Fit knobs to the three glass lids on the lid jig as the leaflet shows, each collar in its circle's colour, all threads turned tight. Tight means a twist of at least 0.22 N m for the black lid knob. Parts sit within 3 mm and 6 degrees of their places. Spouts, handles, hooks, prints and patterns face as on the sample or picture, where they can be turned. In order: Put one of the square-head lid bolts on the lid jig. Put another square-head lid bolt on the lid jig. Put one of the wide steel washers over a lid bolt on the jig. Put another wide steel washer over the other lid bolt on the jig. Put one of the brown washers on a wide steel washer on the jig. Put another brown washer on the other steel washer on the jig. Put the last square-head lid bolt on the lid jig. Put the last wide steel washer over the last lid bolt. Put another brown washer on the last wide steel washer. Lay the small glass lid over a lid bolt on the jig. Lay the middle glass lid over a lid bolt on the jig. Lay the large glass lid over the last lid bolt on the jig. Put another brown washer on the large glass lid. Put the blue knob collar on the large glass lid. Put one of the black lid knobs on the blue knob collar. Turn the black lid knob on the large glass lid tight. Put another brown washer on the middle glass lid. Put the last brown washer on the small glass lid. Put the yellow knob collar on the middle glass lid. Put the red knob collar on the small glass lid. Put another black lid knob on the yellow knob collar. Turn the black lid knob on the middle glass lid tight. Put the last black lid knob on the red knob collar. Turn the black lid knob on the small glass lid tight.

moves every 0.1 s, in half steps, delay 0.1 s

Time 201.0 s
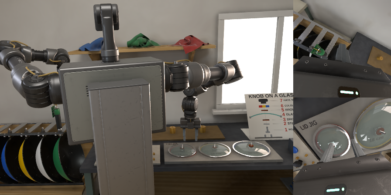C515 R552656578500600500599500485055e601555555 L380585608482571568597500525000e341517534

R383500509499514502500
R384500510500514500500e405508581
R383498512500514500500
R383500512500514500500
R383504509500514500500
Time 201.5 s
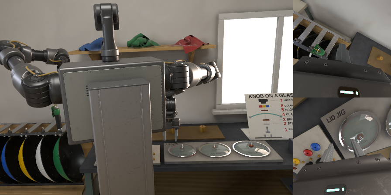C515 R523656581500600500596500473055e579558575 L380585608482571568597500525000e341517534

R388510508500512500500
R397514509500512500500
R412516508500510500500
R431516506500508500500e430512519
R448514506501506503500
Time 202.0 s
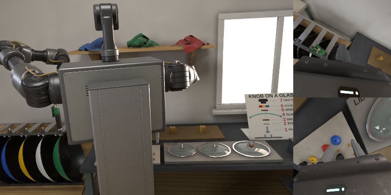C515 R498659583501600499593499464055e553563587 L380585608482571568597500525000e341517534

R467510504502504501500
R486506501
hold
hold
hold
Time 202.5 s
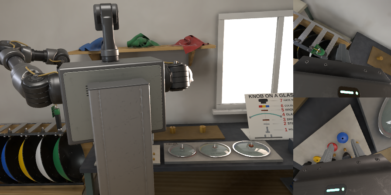C515 R492660583500600500592500462055e546565588 L380585608482571568597500525000e341517534

hold
R502518501
R504538500
R504552500
R502550501
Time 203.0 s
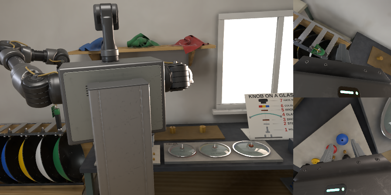C515 R492665583500600500592500462055e546567588 L380585608482571568597500525000e341517534

R500538500
R500524500
R500510500
hold
hold
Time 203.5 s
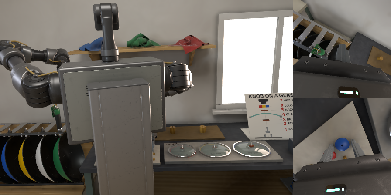C515 R492672584500600500592500462055e545573587 L380585608482571568597500525000e341517534

hold
R500502500500500500484
hold
hold
hold
hold
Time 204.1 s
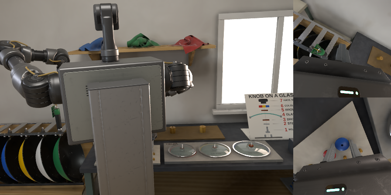C515 R492672584500600500592500462042e545573586 L380585608482571568597500525000e341517534

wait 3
R500492500
R500478500
R500460500
R503450499
R513444498
